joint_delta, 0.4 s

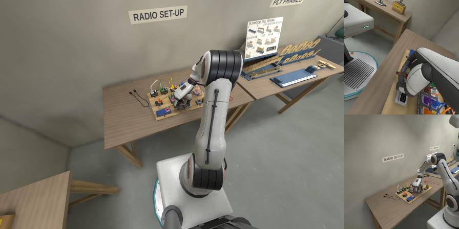R joints 20 35 94 -123 -97 86, 516 -73 41, -22 -3 -98, -10 100 -1, 0, tips 24 52 154, 26 82 156, 9 64 89, -15 61 79, -31 60 72. Torso joints 508. Base. Camera 13 138 715, 57 -14 -81, -25 -97 0

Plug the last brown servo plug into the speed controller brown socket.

R498497504499504498500t501507497i501493497m500500500r500500500l501500500 B500500500
